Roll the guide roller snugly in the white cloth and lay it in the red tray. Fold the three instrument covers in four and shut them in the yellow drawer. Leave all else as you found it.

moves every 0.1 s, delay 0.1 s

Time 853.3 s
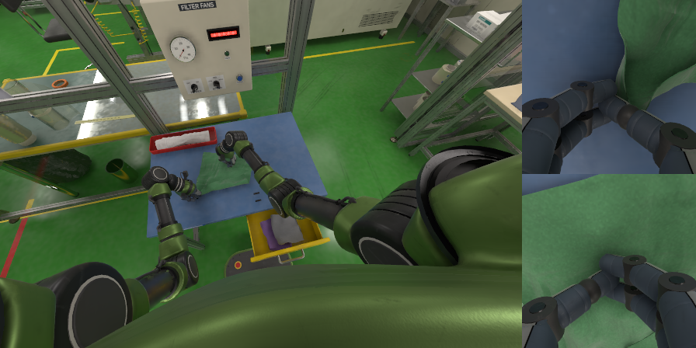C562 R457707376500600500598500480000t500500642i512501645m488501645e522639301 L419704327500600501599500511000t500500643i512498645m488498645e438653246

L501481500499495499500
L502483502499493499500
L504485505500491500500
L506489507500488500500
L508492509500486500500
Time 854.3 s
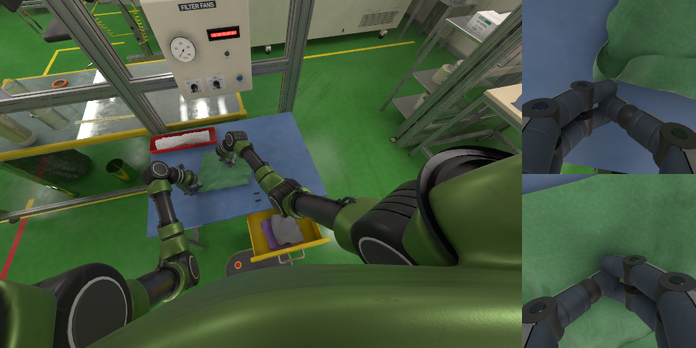C562 R457707376500600500598500480000t500500642i512501645m488501645e522639301 L423696332500600500592500540000t500500643i512498645m488498645e439653246

hold
L501500499500500500500
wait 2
Lt500490495i500509495m500509495
L500499500t500496498i500504498m500505498
Lt500501501i500500499m500500499
Lt500503501i500499500m500499500
hold
L500500501500499500500
L499501505500496500500t500501500
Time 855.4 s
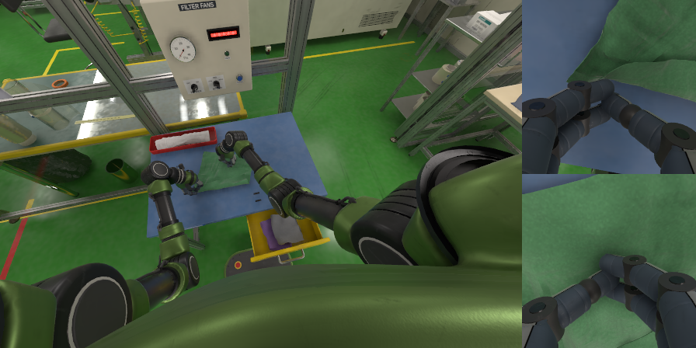C562 R457707376500600500598500480000t500500642i512501645m488501645e522639301 L423696332500600500592500540000t500503644i512495646m488496646e439653246

L497501510500492500500
L496501514500490500500
L495501515500489501500
L495502515500489501500
L496503514500489500500
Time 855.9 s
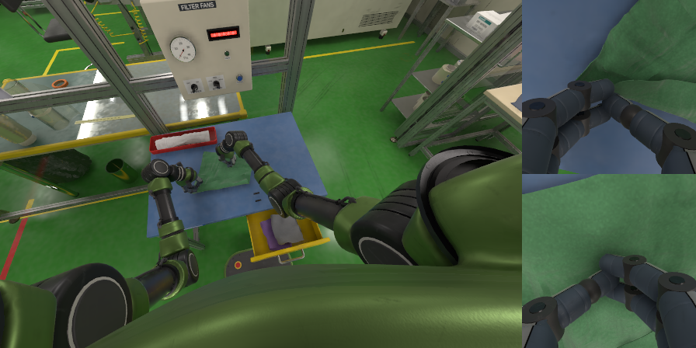C562 R457707376500600500598500480000t500500642i512501645m488501645e522639301 L421697337500600500586500550000t500503643i512495646m488496646e438653249

L497506511500491500500
L498511507500493500500
L499514504500495501500
L500515503t500496498i500504498m500504498
L500516502501497500500t500489494i500510495m500510495
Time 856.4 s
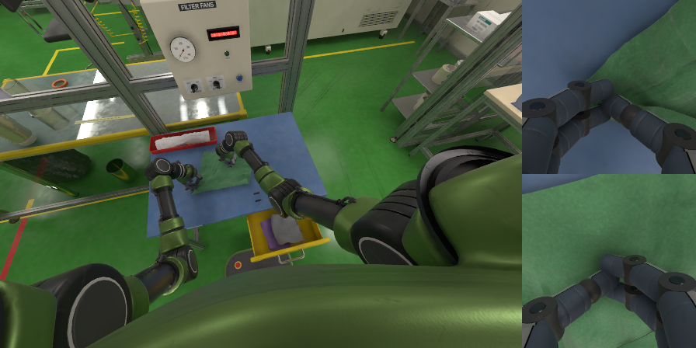C562 R457707376500600500598500480000t500500642i512501645m488501645e522639301 L420701341500600499580501560000t500503643i512496646m488496646e437652251

L500515500501497500500t500483490i500515492m500515492
L500511495i500514493m500514493
L500506490500499500500t500486492
L499502486t500486493m500514494
L499500484i500513494
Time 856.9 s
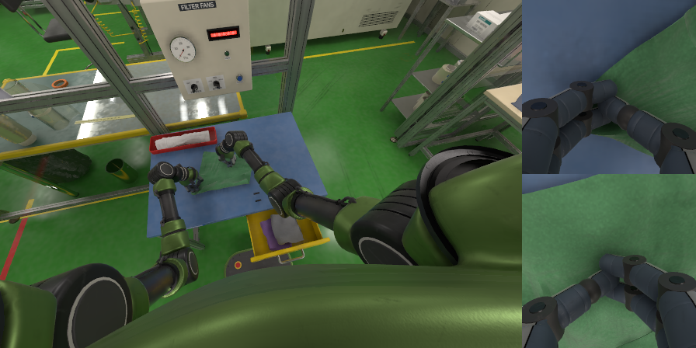C562 R457707376500600500598500480000t500500642i512501645m488501645e522639301 L420706340500600500578500562000t500500642i512498645m488498645e438653248

L499500483m500513493
L499500482t500486492m500513493
L499500483
L499500483m500513493
L499500483
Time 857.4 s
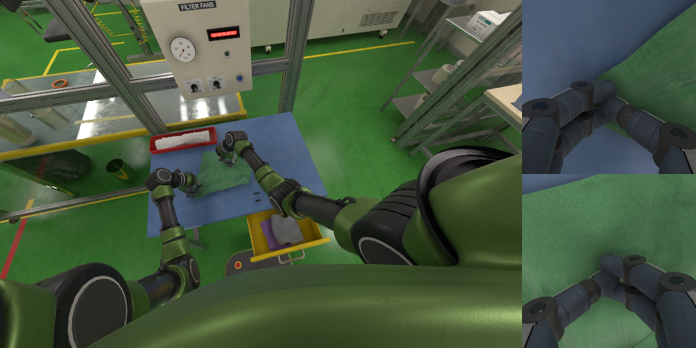C562 R457707376500600500598500480000t500500642i512501645m488501645e522639301 L419706333500600500578500562000t500500642i512498645m488498645e440654242

L499500484
L499500489
hold
L500500498
hold
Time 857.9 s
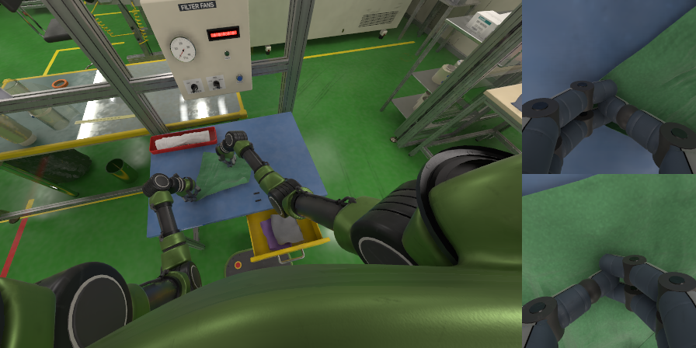C562 R457707376500600500598500480000t500500642i512501645m488501645e522639301 L418706328500600500578500562000t500500642i512498645m488498645e441654239

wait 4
L501502500
L501504500
L501505500
L500506499
R501503499 L500505499
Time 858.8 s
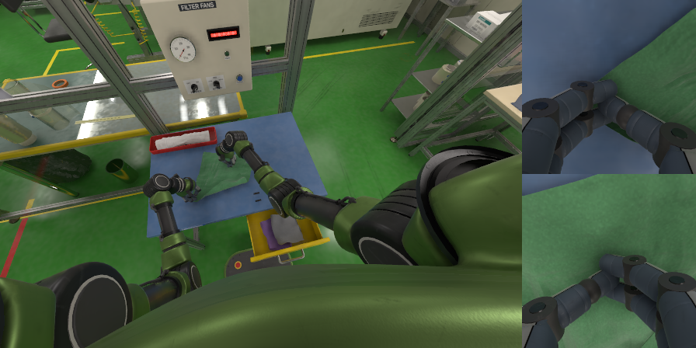C562 R457707376500600500598500480000t500500642i512501645m488501645e522639302 L418707329500600500578500562000t500500642i512498645m488499645e441654240

hold
hold
hold
hold
L501504499
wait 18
R500493497500496500500
R499487495500491500500
R497482492500485501500
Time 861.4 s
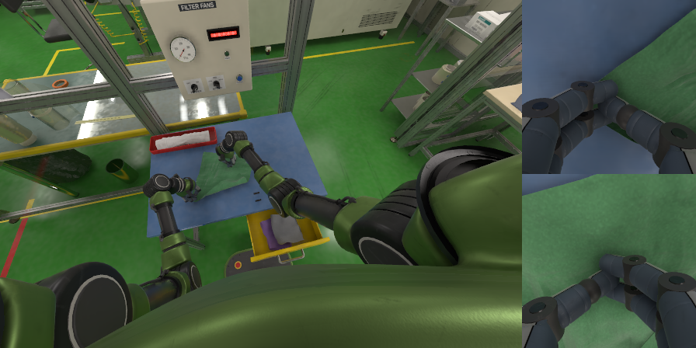C562 R457706375500600500598500482000t500500642i512501645m488501645e522639302 L418707329500600500578500562000t500500642i512498645m488499645e441654240

R496483490500482501500 L501503499
R495487487500479500500
R494491485500477500500
R492494484500476500500
R491495484500476500500t500509495i500492496m500492496 L501504499
